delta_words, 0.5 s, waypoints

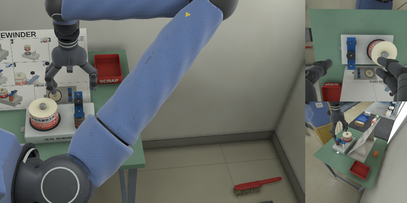R -210 1000 1033, 0 100 0, -99 -1 -10, 108, tips 0 -70 177, 15 61 178, -15 61 178. Camera 1203, 5 71 70, 100 -7 0

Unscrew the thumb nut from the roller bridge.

R right 26 up 1 near 6 ccw 3 close 37t500517500i500477500m500477500
